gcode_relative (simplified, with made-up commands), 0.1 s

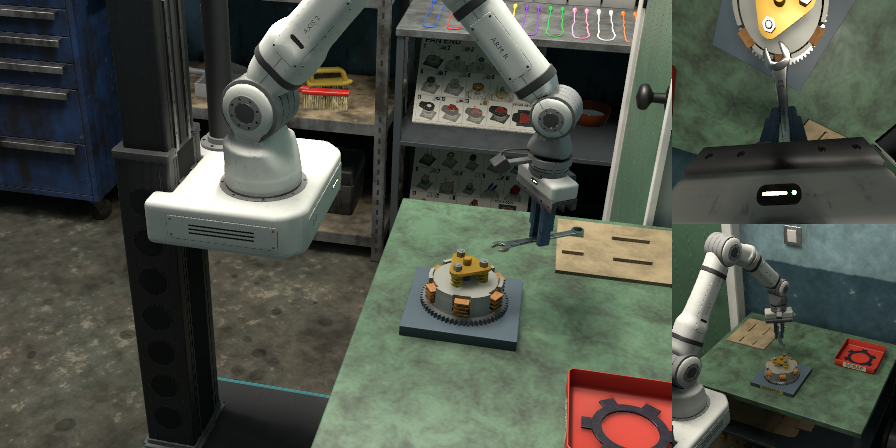R 577 -98 129, 0 0 -100, -56 83 0, 13. Base. Camera 555 -1464 890, -20 85 -49, 97 24 1

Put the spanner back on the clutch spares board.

G91 G1 X8.0 Y24.5 Z0.6 A0.0 B-0.1 C5.0 S0.0
